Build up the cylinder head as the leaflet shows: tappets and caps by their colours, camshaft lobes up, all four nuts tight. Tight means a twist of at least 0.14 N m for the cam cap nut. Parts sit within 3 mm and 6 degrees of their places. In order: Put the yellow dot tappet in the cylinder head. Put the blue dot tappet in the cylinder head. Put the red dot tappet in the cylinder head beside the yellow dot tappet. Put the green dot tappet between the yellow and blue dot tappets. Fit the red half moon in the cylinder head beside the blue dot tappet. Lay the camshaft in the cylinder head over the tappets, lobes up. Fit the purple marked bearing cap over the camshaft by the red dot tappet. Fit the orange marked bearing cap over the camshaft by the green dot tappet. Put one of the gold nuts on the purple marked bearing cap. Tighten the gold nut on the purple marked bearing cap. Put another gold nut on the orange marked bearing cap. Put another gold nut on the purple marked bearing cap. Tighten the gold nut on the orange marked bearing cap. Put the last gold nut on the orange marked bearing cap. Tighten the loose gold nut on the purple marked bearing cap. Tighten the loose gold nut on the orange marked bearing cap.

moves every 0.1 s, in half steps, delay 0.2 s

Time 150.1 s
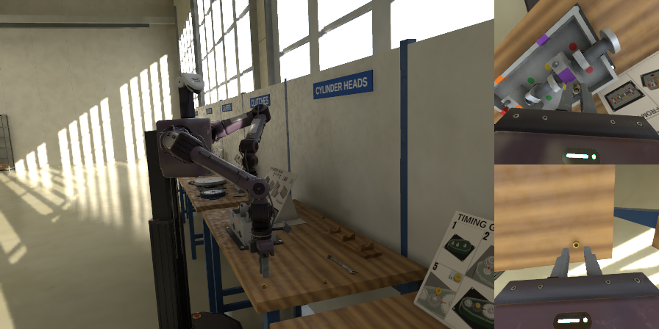C508 R507639532501600500523500403026e447529552 L500616680499600500553500585012e519504738

L501500498498608499500e491474478
L501500498500608500500
L501500498500608500500
L500500497498608499500
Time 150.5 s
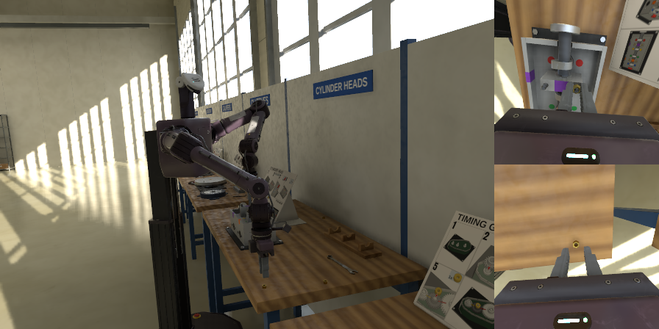C508 R507639532501600500523500403026e447529552 L500616681500600501598500518012e517498735

L500500497497608500500e494490488
L498500499499608502500e500498497
L498500499499608502500
L498500499499600502500e502506501
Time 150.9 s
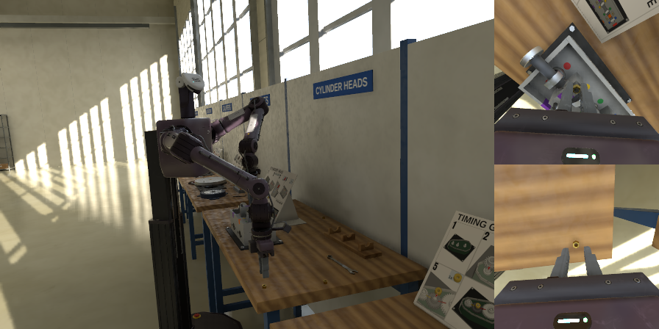C508 R507639532500600500523500403026e447529552 L501616681500600501573500432012e515494732

L498500499500564500500
hold
hold
hold
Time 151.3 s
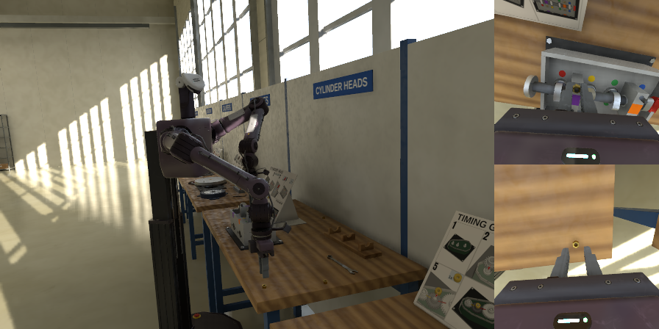C508 R507639531500600500523500403026e446529552 L501616680500600501534501406013e515494732

L500500500498502499510
L500500500498502499509
hold
hold
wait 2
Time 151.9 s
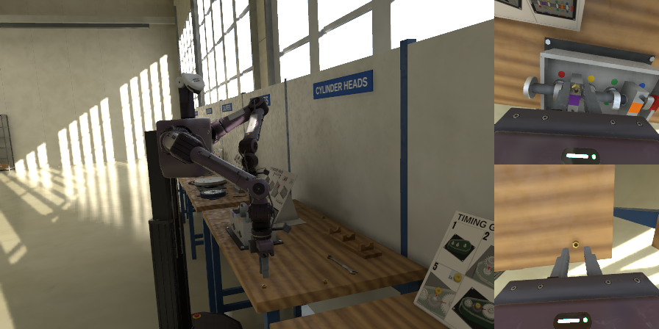C508 R507639531500600500523500403026e446529552 L501616680500600500533500406023e515494732

R498506503 L496490502
R495520504 L498474503500498500500
R494532505 L500460500500494500504
R496534505500500500500 L506452495500486500500
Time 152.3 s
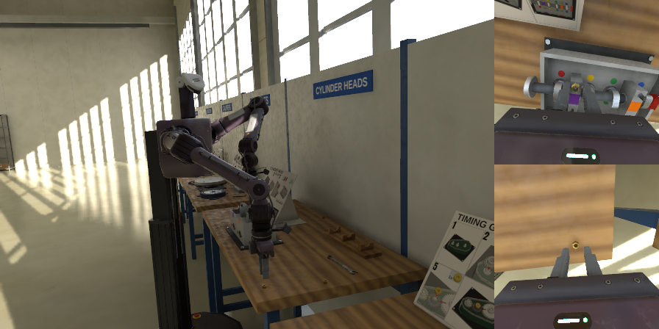C508 R507640532501600500523500403026e447529552 L501614680501600500533500406022e515494732

R498530503 L510452490500482500500
R499524502 L514456485500480500500
R499514502500500500475 L512474487500484500500
R498506503 L508500493500490500500
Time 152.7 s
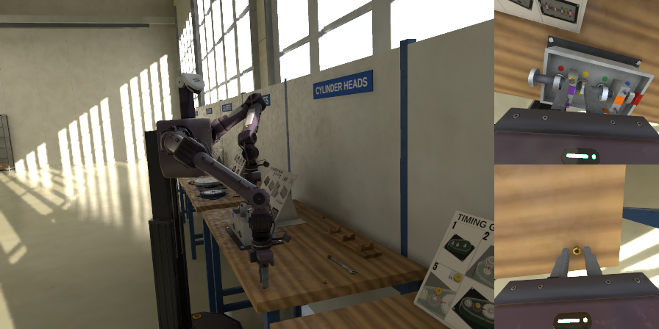C508 R507649532500600500523500403026e450534553 L503603677500600500545500411026e511488736

L503514500
L500508500500498500500
hold
hold
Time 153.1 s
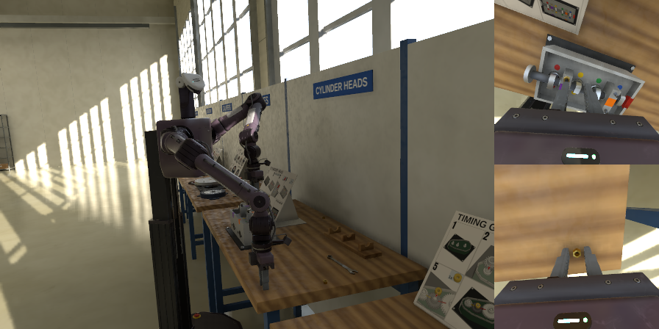C508 R507650532500600500523500403019e450535554 L504604676500600501549500413026e512489735

hold
hold
hold
R499482502
R499466502500496500500
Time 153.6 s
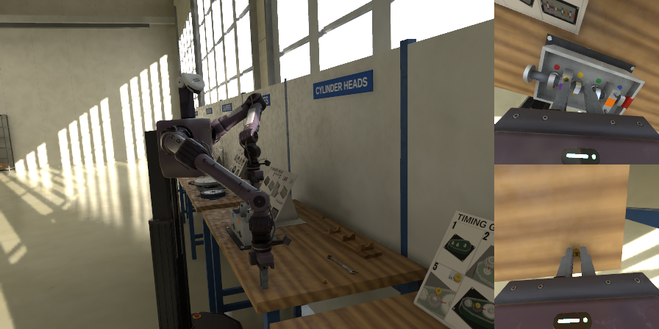C508 R507650532500600500523500403012e450535554 L504604676500600501549500413026e512489735

R498460503500490500500
R496460505500484500500e492492494
R498462503500480500500
R498466503500482500500
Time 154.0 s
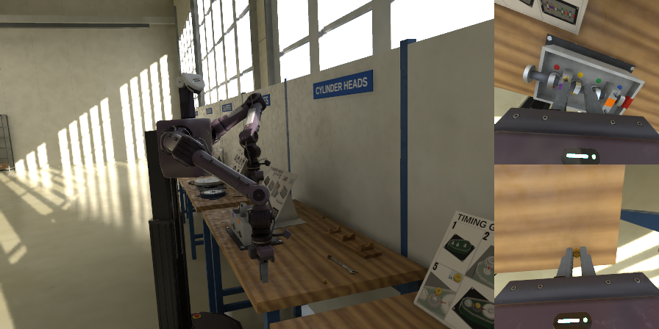C508 R507642532500600500530500405012e447531552 L504604676500600501549500413026e512489735

R499470502499488502500
R499476502499492502500
R500486503
R498494503
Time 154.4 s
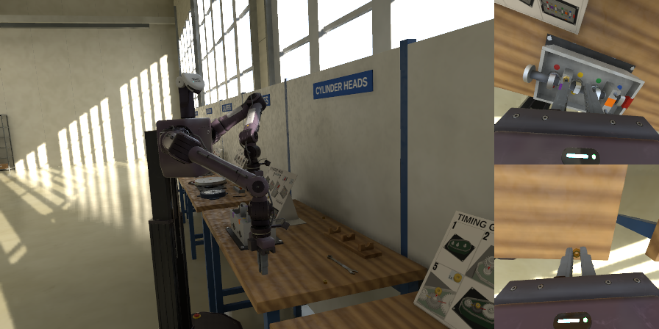C508 R507636532500600500540500408012e445528551 L504604676500600501549500413026e512489735

hold
hold
B501500500
B507504500
B517511500
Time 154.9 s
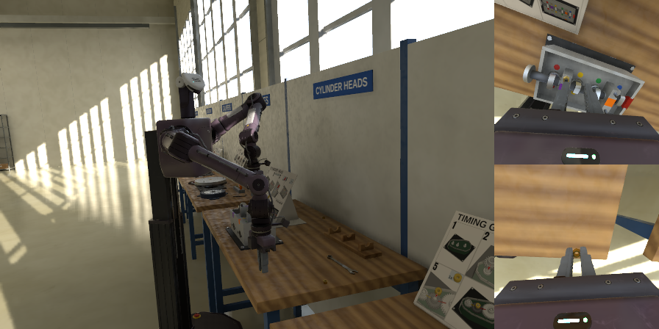C508 R507635532500600500540500408012e445528551 L504604676500600501549500413026e512489735

B527518499
B532520499
B529518500
B520513501
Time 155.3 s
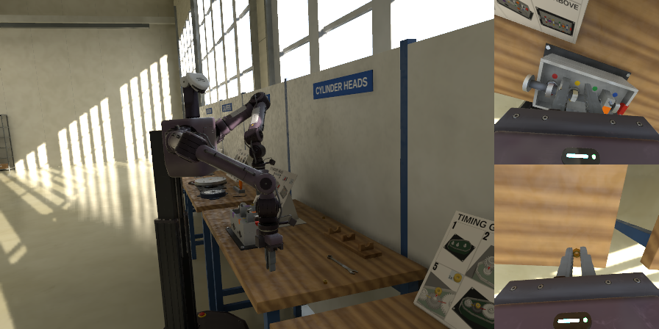C508 R518635536500600500540500408012e457528555 L516604680500600501549500413026e524489739

hold
hold
hold
R496498499501500498500
